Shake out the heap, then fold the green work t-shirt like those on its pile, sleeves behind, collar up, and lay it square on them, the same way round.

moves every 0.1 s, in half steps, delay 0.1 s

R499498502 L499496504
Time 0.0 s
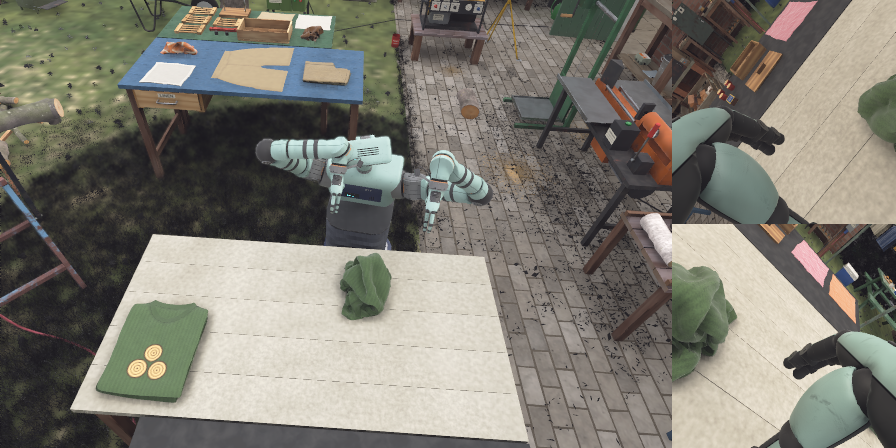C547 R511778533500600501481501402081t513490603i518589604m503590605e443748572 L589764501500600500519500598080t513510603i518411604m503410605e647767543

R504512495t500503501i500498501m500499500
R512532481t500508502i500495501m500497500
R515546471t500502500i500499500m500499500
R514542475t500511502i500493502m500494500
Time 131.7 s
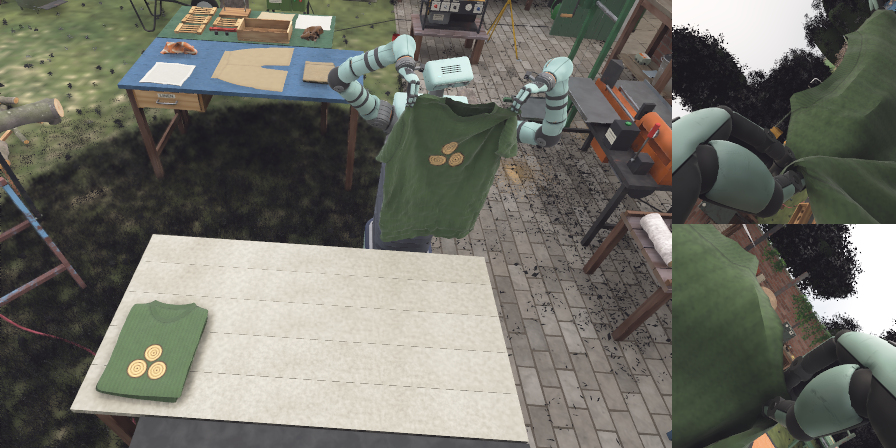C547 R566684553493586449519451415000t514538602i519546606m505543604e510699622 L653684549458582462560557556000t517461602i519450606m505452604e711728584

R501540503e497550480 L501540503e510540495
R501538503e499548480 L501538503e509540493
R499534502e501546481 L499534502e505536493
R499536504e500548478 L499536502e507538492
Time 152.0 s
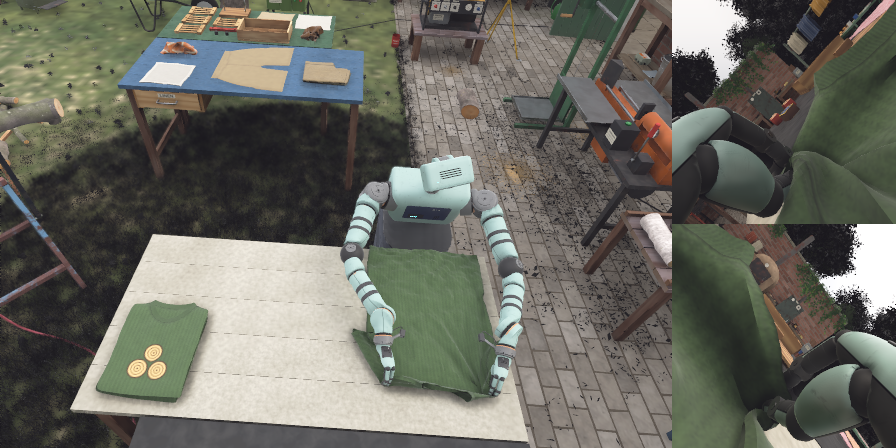C547 R553838387492584447509447415000t514538602i519546606m505543604e527811500 L640838382484585450527553581000t517461602i519450606m505452604e679817492

hold
hold
R500494504502500501500 L500496504t502470480
Rt503525486i497479489m499493496 L499494504502500501500t500478487i498522490m499508496
R499492502502502501500t500504497i499495496m499503499 L499492504504500500500t497497498i499508496m499500499
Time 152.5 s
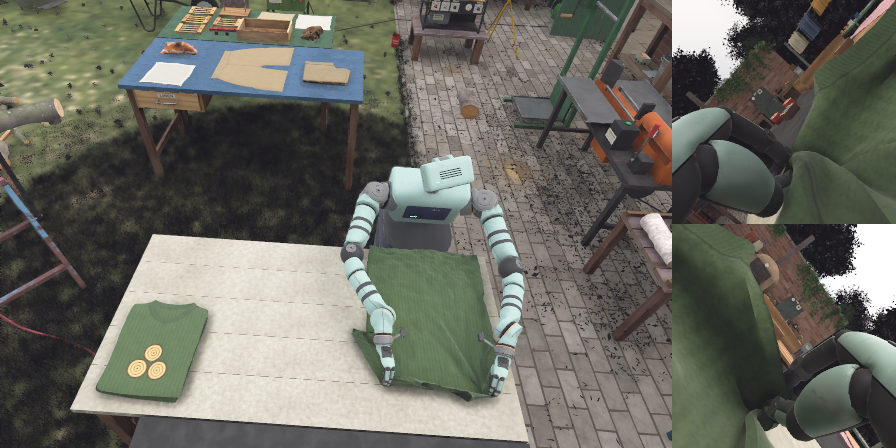C547 R553838387492584447509448415000t514538602i519546606m505543604e527811500 L640838382484585450526553581000t517461602i519450606m505452604e679817492

R499492502504502501500t499494502i499501499m499505501 Lt496509503i499501500m499497501
Rt498486502i499507499m500511501 L500494504503500499500t496518503i500494500m500491501
R500494504502500501500t498488503i498503500m500507502 L499492504t496514503i500498500m500496501
R500492504t499486501i499508500m500509501 L498490506502500501500t498514501i500493500m500493500
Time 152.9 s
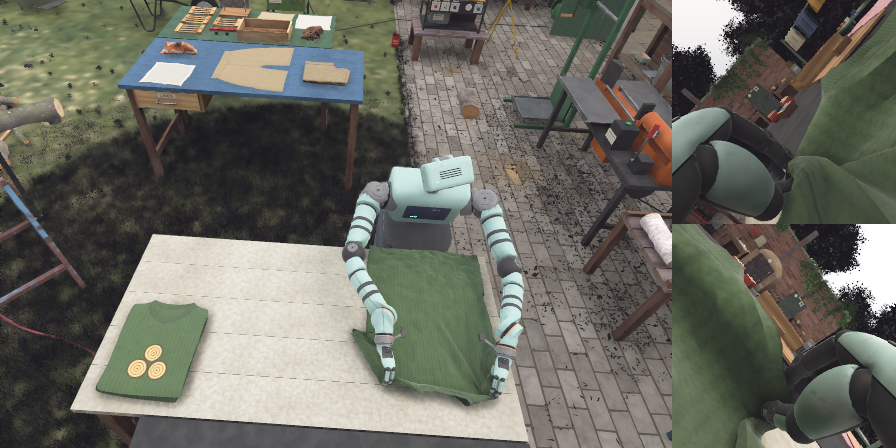C547 R553838387491585449509449414002t513534603i518549605m504548604e528810500 L640838381484586452526551582007t514468604i518449605m504449605e677815491

R500490504502500501500t500496500i500503500m500502500 L500492506503500499500t499502500i500499500m499500500
R500490504t500494500i500507500m500506500 L500492506t500505500i500494500m500495500
R500492504503500499500t500499500i500502500m500502500 L499490508503500499500t501500500i500498500m500499500
R500492504t500494500i500507500m500507500 Lt500506500i500493500m500493500
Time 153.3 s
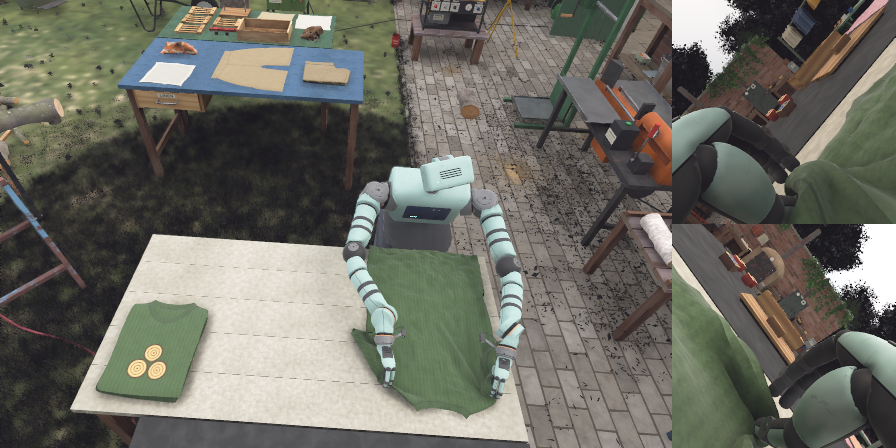C547 R553837387490586450509451413019t513523604i518555605m504555605e529809499 L640837381485587453527549583022t512478605i518444606m503444605e675813491

R502492505502500501500t500498500i500502500m500502500 L502492507t500501500i500499500m500499500
R500492504504500501500t500493500i500507500m500507500 L500490506503500499500t500506500i500494500m500494500
R500492504t500492500i500507500m500507500 L500490506t500506500i500494500m500494500
hold
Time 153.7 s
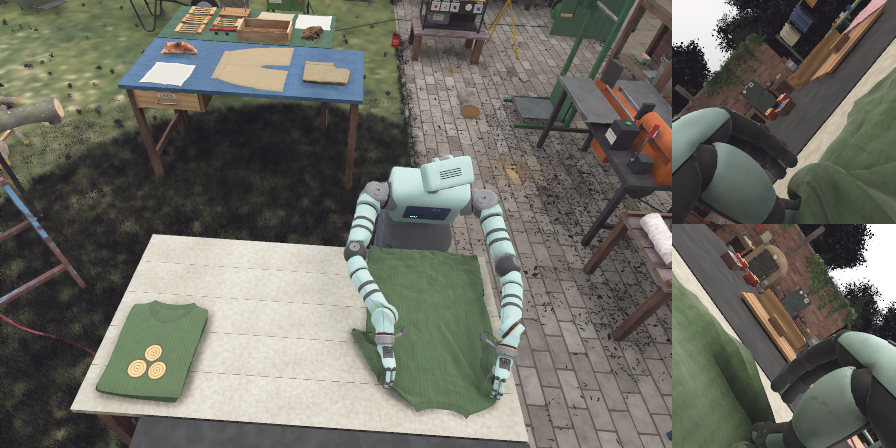C547 R553836387490587452509452413028t512520604i517560605m504560605e530808499 L640836381485588454527548584029t512482605i518440606m503440605e674812490

hold
hold
hold
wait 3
L500496506
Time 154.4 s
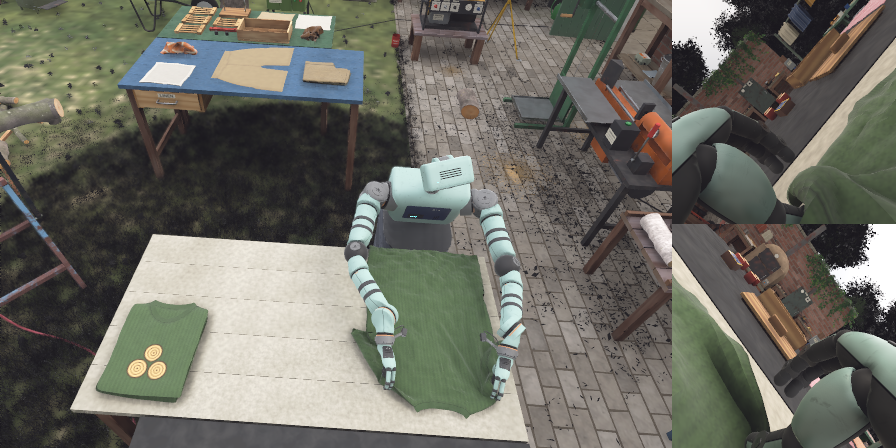C547 R553835387491587452509453412042t512512604i517567605m504566605e530808499 L640836380486588455527547584041t512487605i518434606m503433606e673811490

R501496509
hold
hold
hold
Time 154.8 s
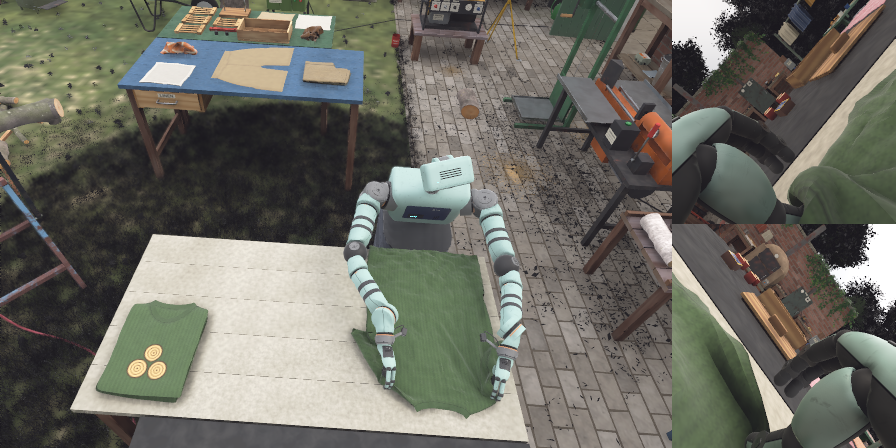C547 R553835387491587452509453412042t512512604i517567605m504566605e530808499 L640836380486588455527547584041t512487605i518434606m503433606e673811490

R500496504
R500488504m500501500 L501488509t500501500i500499500m500499500
R500476506503498499500e510484497 L501476509
R499462508t500498500i500502500m500502500e508476497 L502462511502500501500t500502500i500498500m500498500
R498454510503498499500 L503452514503500499500
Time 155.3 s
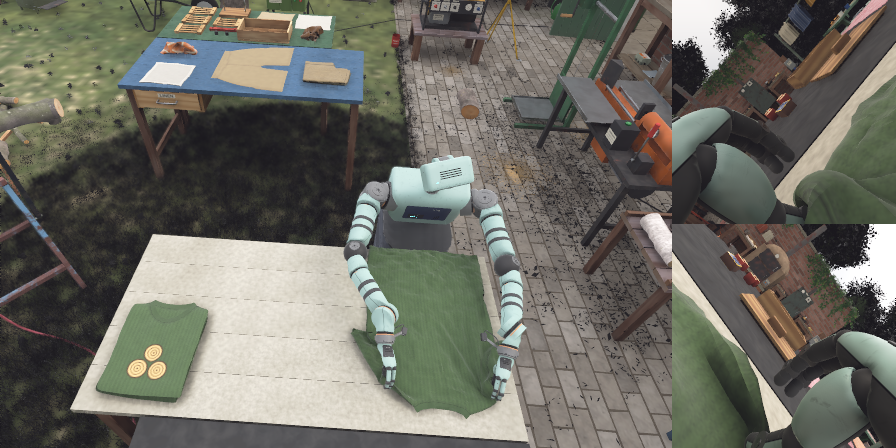C547 R553833387491588453509454412042t512512604i517567605m504567605e530806499 L640834380485588455527547584042t512488605i518433606m503433606e673810490

R496448509503498499500t500497500i500503500m500503500 L504446517503500499500t500503500i500497500m500498500
R496442511503498497500m500502500 L504440517503500499500i500498500m500498500
R497438514503498497500t500497500i500502500m500502500 L506438519504500500500t500503500i500498500m500497500
R496436516505496498500 L509436522505500498500m500498500e504462500
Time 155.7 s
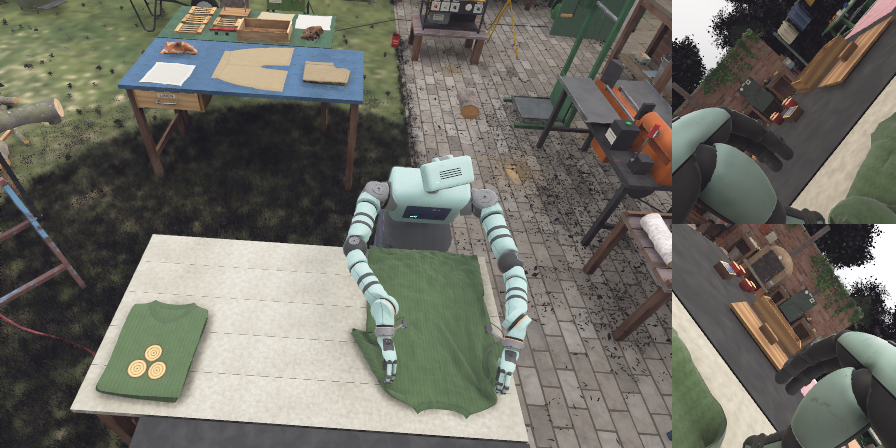C547 R552823388493589455510455411047t512510604i518569605m504570605e529800499 L640823382486589457528545585047t512490605i518431606m503431605e675805490

R493434523508496497500i500502500m500502500 L508432529505502498500t501502500i500498500m500498500
R492430531510496497500 L513428535508502497500
R491430541511496498500t500498500i500502500m500502500 L516428542510502497500t500502500i500498500
R490428550511496498500 L517428551510504497500m500499500
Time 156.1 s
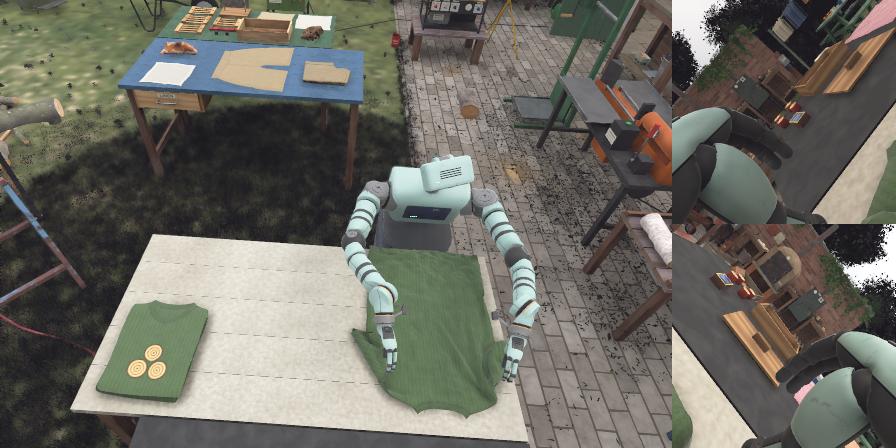C547 R551809392496591459512460409051t512508604i518571605m503571605e527793500 L643809387488592462529540587051t513492605i518429606m503429605e679797491

R486428559511494498500i500502500m500502500 L518428560511504498500t500502500i500498500m500498500
R487424568511494498500i500501500m500501500 L519426567512502496500i500499500
R486426576511494498500t500498500i500502500m500502500e465462525 L522426572512502496500t500502500i500498500m500498500
R486428582513494499500i500501500m500501500 L524428578512504496500
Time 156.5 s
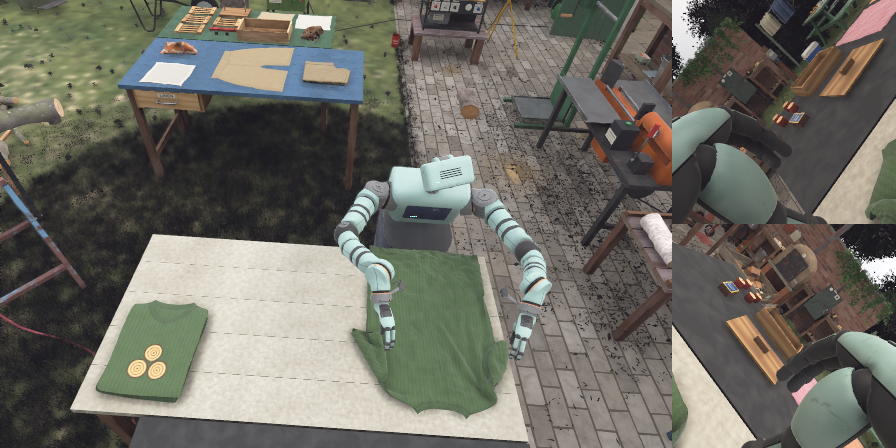C547 R548793404499594467515468407054t512506604i518573605m503573605e519786504 L647793399489595469532533589054t513494605i518427606m503427605e688791493

R485430586514496497500i500502500m500502500 L525428582512504496500t500502500m500498500
R484432588514496497500i500501500m500501500 L526432583512504496500m500499500
R486436587513494499500t500498500i500502500m500502500 L525436582512504496500t500502500i500498500m500498500
R487440585513494499500i500501500 L523440581512502496500e526460523
